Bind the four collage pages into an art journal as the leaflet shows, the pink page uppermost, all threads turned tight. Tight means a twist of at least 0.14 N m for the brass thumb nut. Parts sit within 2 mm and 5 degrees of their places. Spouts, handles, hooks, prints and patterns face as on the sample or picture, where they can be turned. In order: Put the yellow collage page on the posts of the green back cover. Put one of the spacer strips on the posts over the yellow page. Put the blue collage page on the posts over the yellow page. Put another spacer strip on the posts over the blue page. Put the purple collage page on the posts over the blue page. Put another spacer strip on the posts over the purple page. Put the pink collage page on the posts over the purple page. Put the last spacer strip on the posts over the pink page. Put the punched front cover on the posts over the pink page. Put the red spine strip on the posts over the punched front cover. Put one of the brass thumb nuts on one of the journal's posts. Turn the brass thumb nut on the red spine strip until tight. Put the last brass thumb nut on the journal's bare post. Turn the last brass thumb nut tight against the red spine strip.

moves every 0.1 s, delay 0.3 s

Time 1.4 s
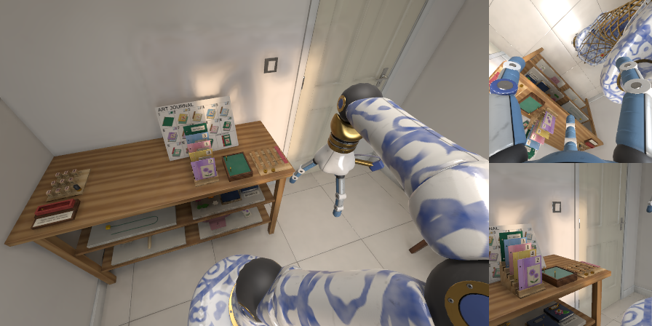C545 R553606334499600500423499436142t500418647i571541647m429541647e547544254

hold
B501497500
B502491500
B503481500
B505472500
B507463500
B509457500
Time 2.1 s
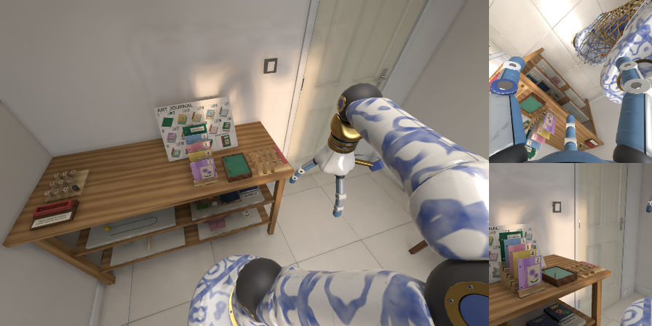C545 R553606334500600500423499436142t500418647i571541647m429541647e547544253

B510451500
B511447499
B511444499
B511444500
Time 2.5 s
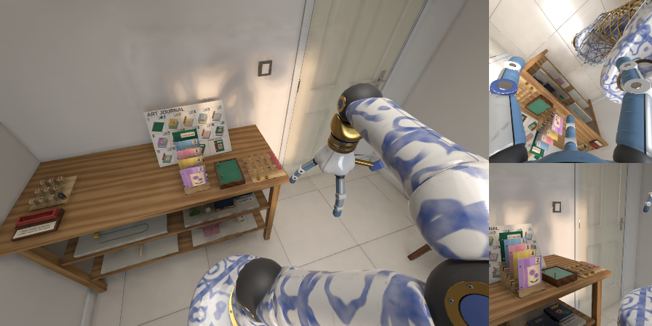C545 R553606334499600500423499436142t500418647i571541647m429541647e546544252

B511445500
B510447500
B510451500
B508458500
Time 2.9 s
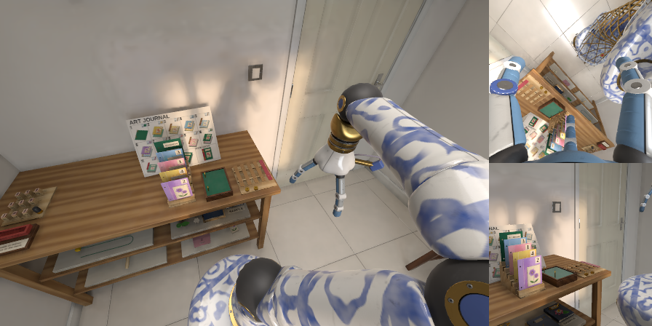C545 R553606334499600500423499436142t500418647i571541647m429541647e545544251

B507465499
B505472500
B504482500
B502492500
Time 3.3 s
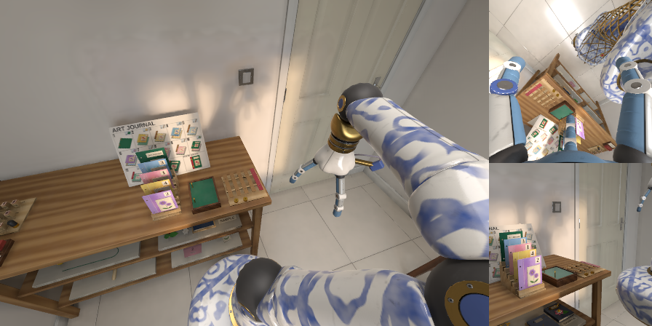C545 R553606334499600499423499436142t500418647i571541647m429541647e546544252

hold
hold
hold
hold
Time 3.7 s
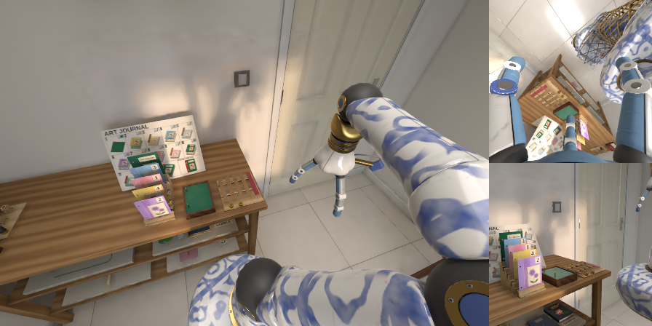C545 R553606334499600499423499436142t500418647i571541647m429541647e547544254

hold
R490503504496504501500t500502500i499499500m501499500
R479508509493507502500t500507500i494497500m506497500
R469511514490510503500t500512500i490494500m510494500
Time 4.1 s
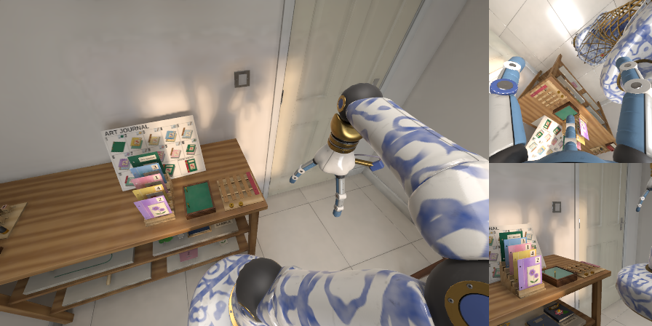C545 R553606334499600500423499436142t500418647i571541647m429541647e547544254

R465513514488512504500t500511500i490495500m510495500
R463514515486513504500t500509499i491495499m509495499
R462514516486513505500t500506500i491495500m509495500
R462513516487514505500t500505500i491494500m509494500
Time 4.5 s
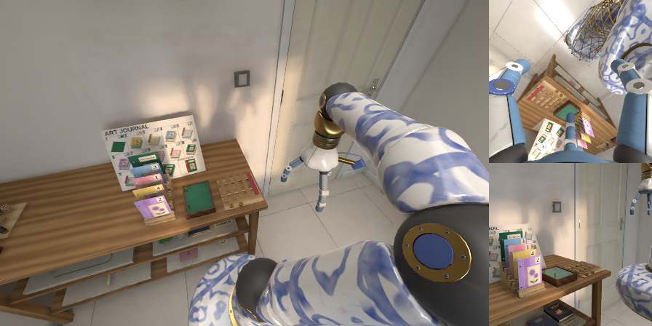C545 R544610338495599488416490446129t500428647i563536647m437536647e543539262

R463513515488514504500t500505500i490494500m510494500
R463514515488514504500t500507500i490494500m510494500
R463516515487513505500t500508500i490494500m510494500
R462516515487513504500t500508500i490494500m510494500
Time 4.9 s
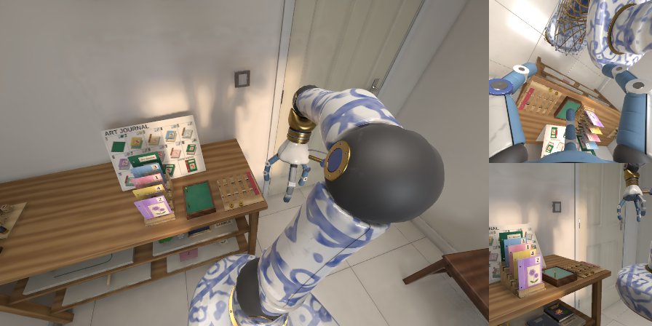C545 R528615344485594470409475468107t500436647i552530647m448530647e532534282

R461516515486513504500t500508500i490494500m510494500
R462515515487514504500t500508500i489494500m511494500
R462515515487514505500t500508500i489494500m511494500e506521537
R463514514488514505500t500511500i489494500m511494500
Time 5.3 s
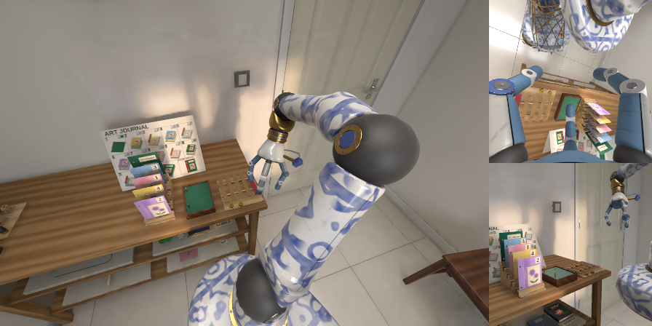C545 R512621350473586457406466492082t500446647i540523647m460523647e542541299

R462515514487514505500t500512500i489494500m511494500
R463515514487514505500t500512500i489494500m511494500
R463515515488514504500t500512500i490494500m510494500
R462514514488514504500t500512500i495497500m505497500e497522527
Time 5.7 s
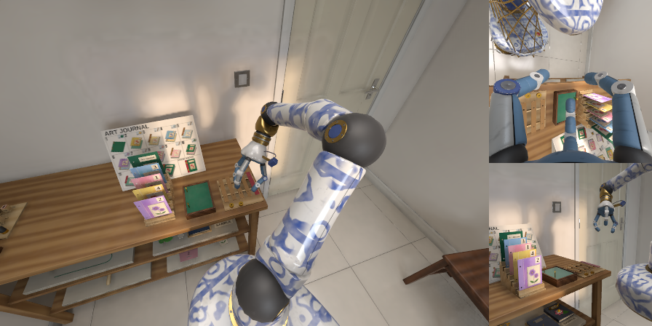C545 R495627356458574447410461518055t500457647i527516647m473516647e545550316

R463514514487514505500t500512500i496498500m504498500e496522525
R464515514487514505500t500507500i498499499m502499499e497523524
R463515515487515505500t500508497i488493494m512493494e497524522
R462514514488515505500t500502500i499499500m501499500
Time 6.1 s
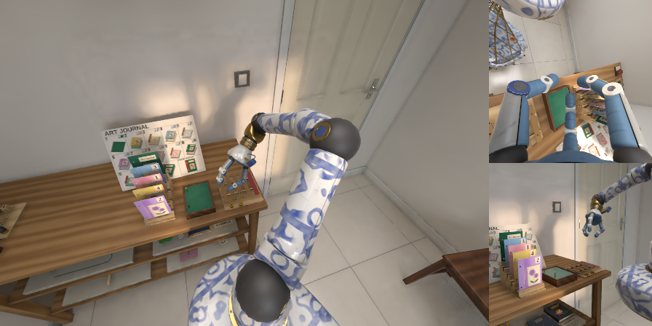C545 R479633362444560443418463542030t500472647i518510647m482510647e545561329

R462514514488515505500t500504498i496497498m504497498
R463514514487515505500t500511496i489493494m511494494
R463514514487515505500t500500501i503502501m497502501
R464514513488514504500t500503499i497498498m503498498e493523515
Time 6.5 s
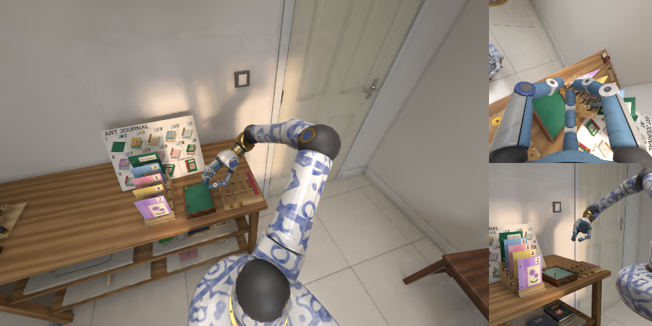C545 R463639368429545446431468565016t500480646i512507645m488507645e543571339

R464515511488514504500t500495503i509506504m491505504e494523513
R466515509488514504500i506504503e496523511
R468515507488514505500e497524510
R472515505489513504500e500522507
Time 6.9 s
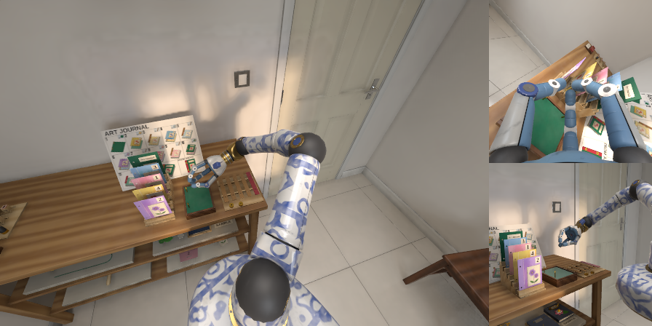C545 R446645374417530453447480582009t500484645i509505643m491505643e540583347

R476513502491512503500
R481510502493510503500
R488506502496507502500
R494502501498504501500
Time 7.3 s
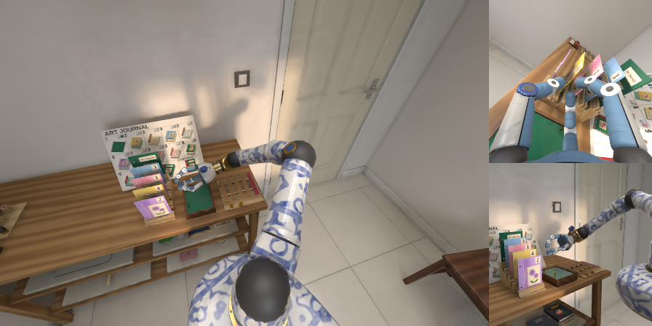C545 R433652377408518465463493593020t500481647i515509647m484509646e538593352

hold
hold
hold
hold
